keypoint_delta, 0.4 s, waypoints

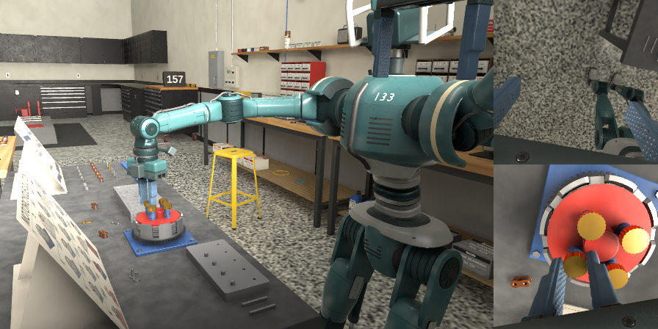R -275 362 1049, 0 100 0, 86 0 -52, 23. L 206 -6 477, 0 100 0, -46 0 89, 110. Base. Camera 1355, 0 23 97, 100 -1 0

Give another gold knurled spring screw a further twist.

R500500500487500508513500493 L500500500 B500500500
